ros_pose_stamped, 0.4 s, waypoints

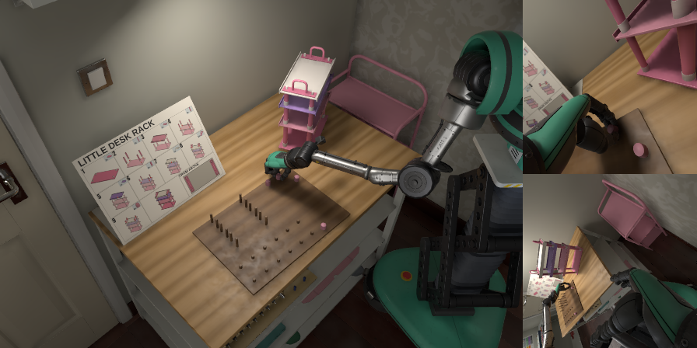R 306 -51 255, -49 86 -13, 64 26 -72, 96, tips 15 -12 123, 21 106 124, 4 106 125, -13 107 122, -28 104 102. L 180 675 24, 4 5 -100, -67 -74 -6, 11, tips 15 -32 125, 24 -56 125, 6 -59 126, -10 -40 66, -21 -39 59. Base. Camera -848 728 1152, 68 0 -74, 0 -100 -1
right_pose: {position: {x: 0.3058, y: -0.0508, z: 0.2546}, orientation: {x: -0.604, y: -0.447, z: -0.078, w: 0.655}}
right_gripper: {position: 0.0960}
right_thumb: {thumb_x: 0.0150, thumb_y: -0.0121, thumb_z: 0.1231}
right_index: {index_x: 0.0211, index_y: 0.1057, index_z: 0.1242}
right_middle: {middle_x: 0.0040, middle_y: 0.1063, middle_z: 0.1253}
right_ring: {ring_x: -0.0125, ring_y: 0.1067, ring_z: 0.1216}
right_little: {little_x: -0.0281, little_y: 0.1044, little_z: 0.1022}
left_pose: {position: {x: 0.1800, y: 0.6750, z: 0.0244}, orientation: {x: -0.931, y: 0.362, z: -0.007, w: 0.032}}
left_gripper: {position: 0.0107}
left_thumb: {thumb_x: 0.0150, thumb_y: -0.0317, thumb_z: 0.1246}
left_index: {index_x: 0.0237, index_y: -0.0560, index_z: 0.1254}
left_middle: {middle_x: 0.0065, middle_y: -0.0589, middle_z: 0.1255}
left_ring: {ring_x: -0.0100, ring_y: -0.0400, ring_z: 0.0661}
left_little: {little_x: -0.0214, little_y: -0.0391, little_z: 0.0592}
base: {forward: 0.0000, left: 0.0000, turn_left: 0.000}

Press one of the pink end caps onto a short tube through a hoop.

right_pose: {position: {x: 0.3057, y: -0.0507, z: 0.2547}, orientation: {x: -0.604, y: -0.447, z: -0.078, w: 0.655}}
right_thumb: {thumb_x: 0.0149, thumb_y: -0.0120, thumb_z: 0.1231}
left_pose: {position: {x: 0.1800, y: 0.6750, z: 0.0629}, orientation: {x: -0.931, y: 0.362, z: -0.007, w: 0.032}}
left_gripper: {position: 0.0000}
left_thumb: {thumb_x: 0.0168, thumb_y: -0.0441, thumb_z: 0.1207}
left_index: {index_x: 0.0231, index_y: -0.0518, index_z: 0.1239}
left_middle: {middle_x: 0.0056, middle_y: -0.0533, middle_z: 0.1233}
left_ring: {ring_x: -0.0100, ring_y: -0.0399, ring_z: 0.0608}
left_little: {little_x: -0.0199, little_y: -0.0391, little_z: 0.0550}
base: {forward: 0.0000, left: 0.0001, turn_left: 0.000}
